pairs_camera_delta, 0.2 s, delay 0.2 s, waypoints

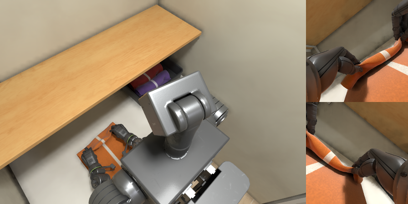R -236 170 1129, -61 6 79, -50 -80 -33, 0, tips 14 33 105, 19 46 106, 3 42 106, -10 39 102, -24 40 91. L -339 262 1058, -36 -12 92, 43 86 28, 0, tips 13 -33 105, 18 -46 107, 3 -45 107, -11 -38 102, -23 -40 92. Base. Camera 1078, 3 -55 -83

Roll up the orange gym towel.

R: position x=-2 y=+3 z=+8 rotation rx=-2.0 ry=+1.9 rz=-1.8 grip=+1 thumb thumb_x=+5 thumb_y=+41 thumb_z=-28 index index_x=-4 index_y=-27 index_z=-14 middle middle_x=+1 middle_y=-12 middle_z=-7 ring ring_x=+0 ring_y=+0 ring_z=+0 | L: position x=-4 y=+3 z=+12 rotation rx=-2.6 ry=+1.7 rz=-1.0 grip=-1 thumb thumb_x=+6 thumb_y=-43 thumb_z=-30 index index_x=-3 index_y=+29 index_z=-15 middle middle_x=+2 middle_y=+16 middle_z=-9 ring ring_x=+0 ring_y=+0 ring_z=+0
